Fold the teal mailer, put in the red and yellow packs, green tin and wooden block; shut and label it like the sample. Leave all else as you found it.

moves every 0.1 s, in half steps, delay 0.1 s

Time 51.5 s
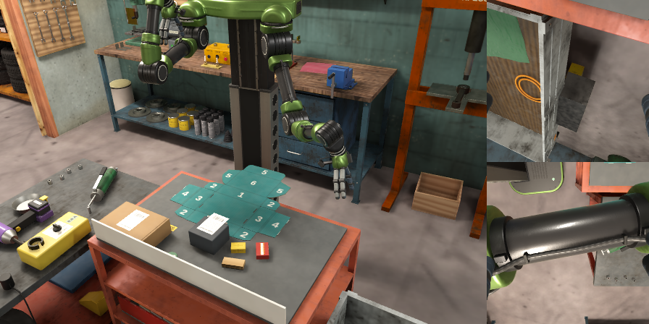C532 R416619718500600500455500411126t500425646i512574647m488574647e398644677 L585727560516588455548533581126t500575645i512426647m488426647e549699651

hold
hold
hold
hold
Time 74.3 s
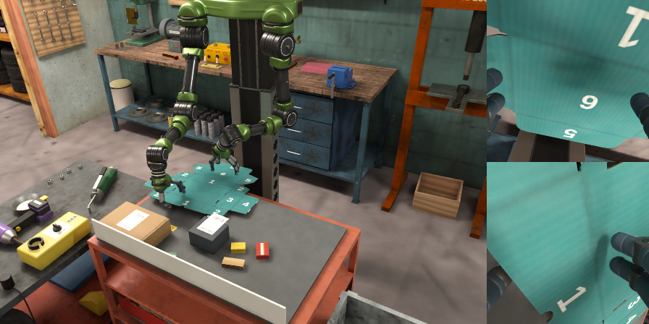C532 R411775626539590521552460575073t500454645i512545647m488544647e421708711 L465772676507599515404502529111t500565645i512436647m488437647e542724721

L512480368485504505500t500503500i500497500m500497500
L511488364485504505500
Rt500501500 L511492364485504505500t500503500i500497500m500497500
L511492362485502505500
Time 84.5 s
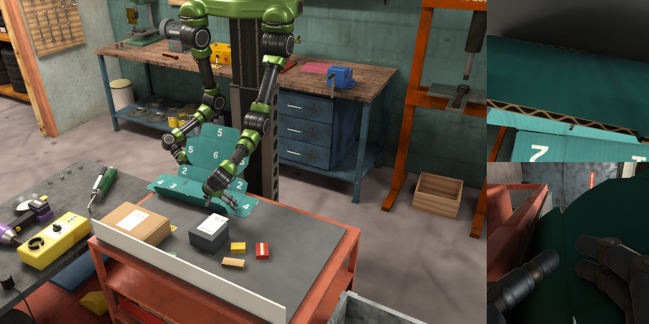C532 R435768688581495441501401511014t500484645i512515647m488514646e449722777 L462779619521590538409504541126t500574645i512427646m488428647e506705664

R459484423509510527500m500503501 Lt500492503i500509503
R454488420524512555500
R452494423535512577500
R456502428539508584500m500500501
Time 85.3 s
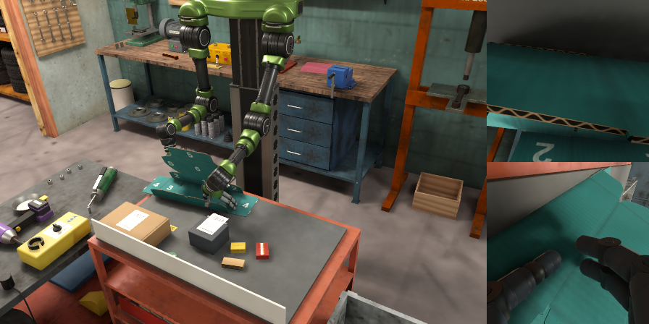C532 R423767667565550442554416488013t500486645i512515647m488517647e439724771 L461780619521590537408504540126t500575645i512428647m488428647e506705663

Rt500496502m500499500 Lt500488504
Rt500495502 Lt500487504
Rt500495502 Li500508503
Rt500495502 Lt500486505
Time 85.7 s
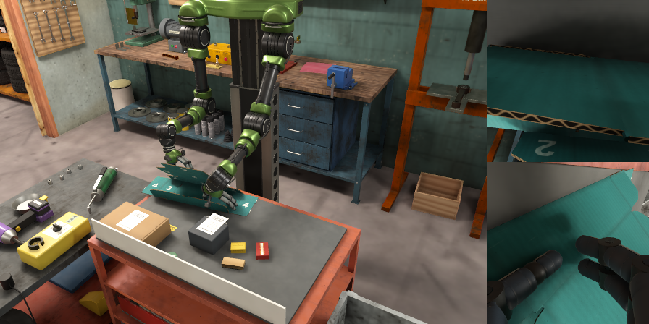C532 R421769664562558447561422487012t500486645i512515647m488516647e437724768 L461780619521591537408504540126t500576644i512428646m488428647e506706664

R497506499501498502500t500494502 Lt500486505
R481508487501490502500 Lt500485505
R466510477503482501500t500494502
R466510477503482501500
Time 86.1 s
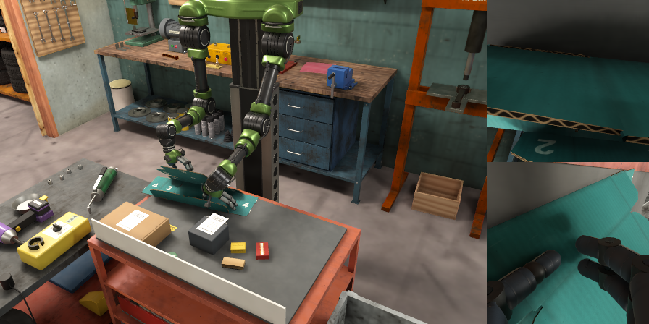C532 R421769664563558448562422488013t500485645i512515647m488516647e436724767 L461780619520591537408504540126t500575644i512428646m488428647e506706664

Rt500493502 Lt500484505
Rt500491502 Lt500484506
R494504500499498496500t500489502 Lt500483506
R500498519490502474500
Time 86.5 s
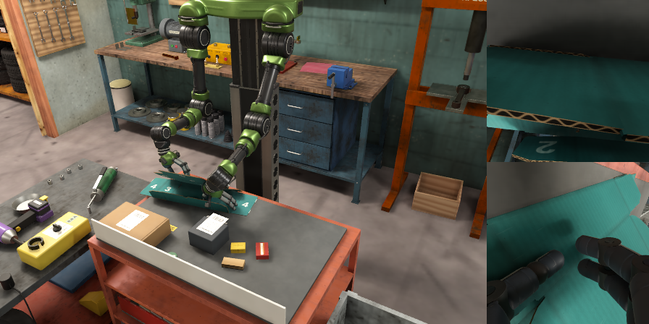C532 R417770662566559454563423491010t500488645i512515647m488516647e433724761 L461780619520591537408504538126t500575644i512428646m488428647e506706664

R505492542479504446500t500488503 Lt500482506i500508503
R510488564470506426500t500489503
R512484578468506418500 Lt500482505
R508484592471502423500 Lt500482505
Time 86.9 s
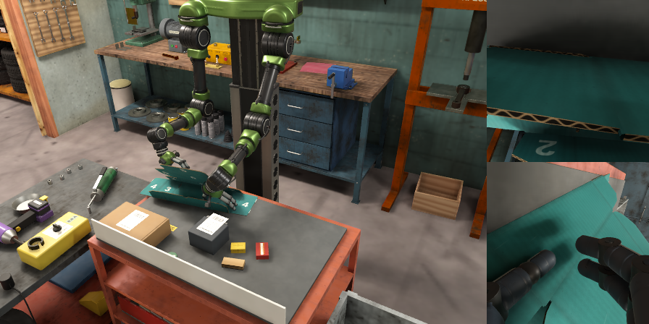C532 R418768666576539448545411498019t500479647i512515647m488516647e435724763 L461779619520591538408504539126t500574645i512428647m488428647e506706664

R504488604479496435500t500499500 Lt500482505
R500494613487490454500t500504499 Lt500482505
R502498611494490468500t500507498
R503500583t500507498 Li500510503
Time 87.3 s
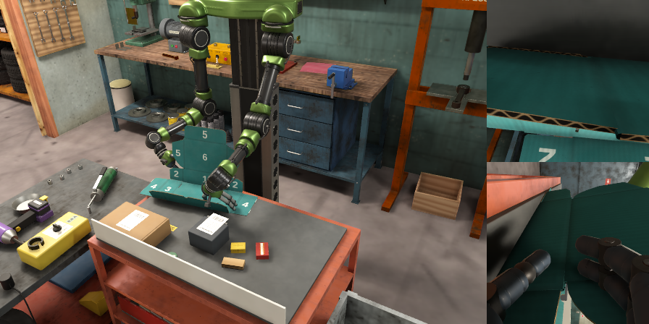C532 R419765682584502446508401510022t500476647i512515647m488516647e438724766 L461779619520591538408504539126t500574645i512427646m488428647e506706664

hold
Lt500481505
hold
R502500499500498500500
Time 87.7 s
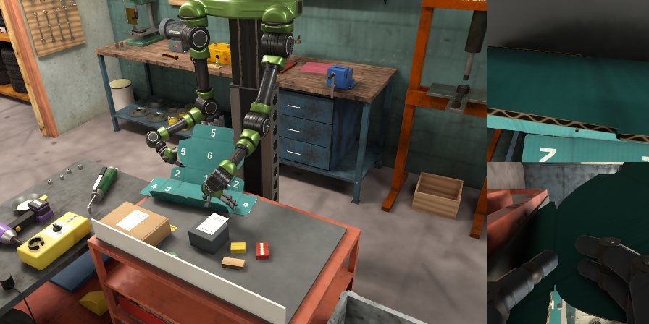C532 R419765692585495448501401511015t500483645i512515647m488516647e441724767 L461780619520591538408504539126t500574645i512427646m488428647e506706664

Lt500481506i500511503
R502500499
hold
R476502510 Lt500480506
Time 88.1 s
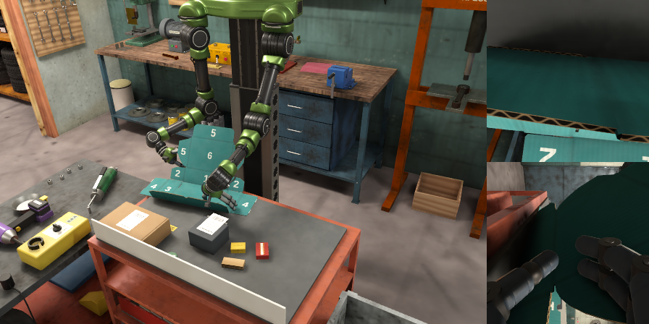C532 R419765692586495449501401511015t500483645i512515647m488516647e441724767 L461780619520591538408504539126t500574645i512427646m488428647e506706664

R433504526
R391502526t500492500i500509500m500508500 Li500511504
R370498512t500489500i500512500m500511500 Lt500479506
R369492483t500493500i500507500m500508500 L509522510499504492500i500512504
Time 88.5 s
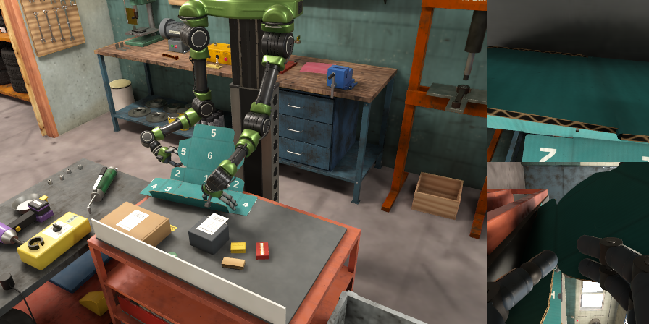C532 R408765696586495449501401511021t500480645i512519647m488518647e436724764 L461780619520591538408504539126t500574645i512428646m488428647e506706664

R377486455t500489500i500511500m500512500 L504508507499504496500
R395484441514512491500t500495500i500505500m500506500 L504492505499502496500
R421488443538538473500t500487500i500513500m500513500 L504472505499502496500t500481505i500512503
R446492454559564456500t500495500i500505500m500505500 L512462505501494496500t500487503
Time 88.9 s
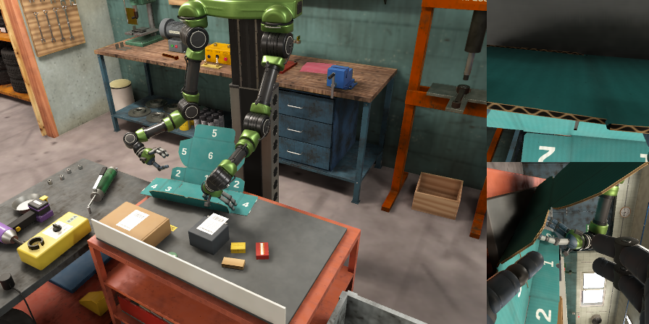C532 R389764689584494446498400508043t500469646i512529647m488530647e418723755 L460779619519591538408503539115t500563649i512434649m488428647e506706664

R466498467573580445500t500489500i500512500m500511500 L523458507503480497500t500496501i500497499
R477500474579586439500t500496500i500505500m500505500 L534464508504466501500t500513496i500491497
R482502476580588435500t500488500i500512500m500512500 L540472508507458502500t500517495i500490497
R483502474579590431500t500495500i500505500m500505500 L542476506509454501500t500516495i500493498
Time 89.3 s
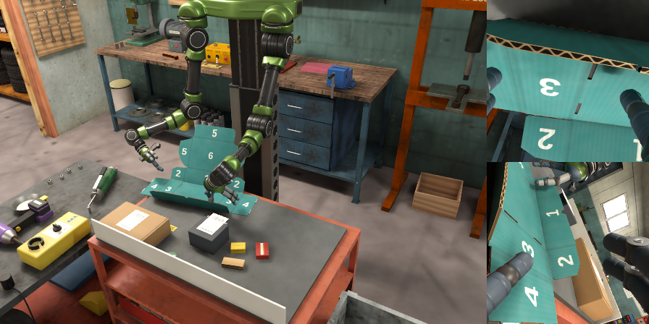C532 R382763682554501416466409477061t500460646i512539647m488539647e421723757 L464773620516590541404503529112t500560649i512434648m488428647e510709668

R482502470578590429500t500488500i500512500m500512500 L541476504509454501500
R481502468577590427500t500495500i500506500m500505500 L541476504509452501500
R482502470575588426500t500488500i500513500m500512500 L542476506509452501500
R483502472574588424500t500494499i500506499m500506499 L542478506509454501500
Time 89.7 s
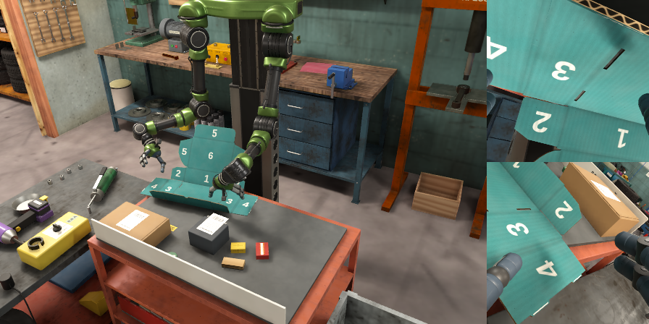C532 R378764677513529405423443472081t500450646i512549647m488549647e432724762 L470769620503588548400502503126t500572646i512428647m488428647e516714673

R485502473574588422500t500487499i500513499m500513499 L544482505509454501500
R489502472573588420500t500493499i500506499m500507499 L545488502509454501500
R493504471571586419500t500487500i500513500m500514500 L544492501509454501500
R496506474570586417500t500495500i500505500m500505500 L544498499509454503500
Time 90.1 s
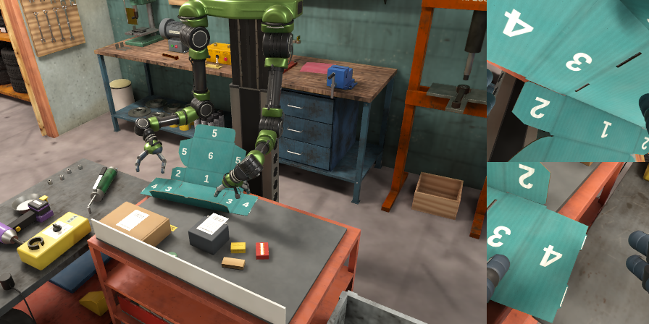C532 R374765672491564424401487501104t500439645i512560646m488560647e435724763 L476766621490585551402501478126t500573645i512428647m488428647e523717679

R501510477569586415500t500489500i500511500m500511500 L544502499509454503500
R503512478569586413500t500496500i500504500m500504500 L539508498507452502500m500501500
R508514481568584411500t500488498i500512498m500512498 L534510500507452502500
R511514482566582410500t500495499i500505499m500505499 L527514504509452501500t500498501i500501501m500502501
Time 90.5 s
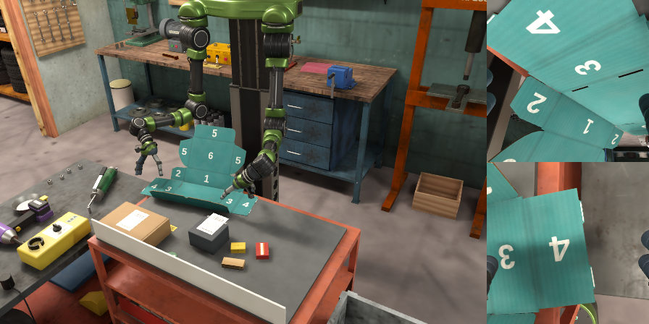C532 R374768669499591457415522549125t500429645i512570647m488571647e428724757 L482766620475583551411502454126t500573645i512428647m488429647e527720684

R516516484565582408500t500488495i500512495m500512495 L519514507509454501500t500493503i500505502m500505502
R519518486564582406500t500496498i500504498m500503498 L513518508509454501500t500497501i500502501m500502501
R519520488564580404500t500489493i500511493m500511493 L508518512507454502500t500490503i500508502m500508502
R520522490564578404500t500493496m500507495 L506520513507454502500t500500498i500501498m500501498
